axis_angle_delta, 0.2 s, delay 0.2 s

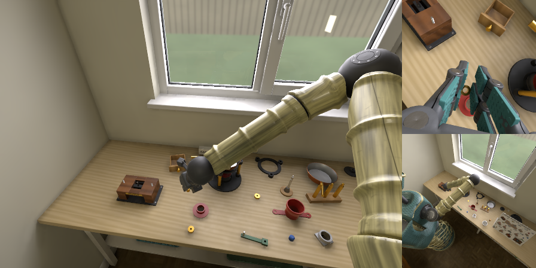R 629 -47 172, 50 17 -85, 31 -95 -1, 15. Base. Camera 138 -17 785, 79 -15 -59, -18 -98 0

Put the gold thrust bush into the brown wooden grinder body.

position: 0.0 0.3 0.1; rotation: -0.74 -0.60 -0.30 0.2; gripper: 0.8
base: 1.0 0.0 -0.7
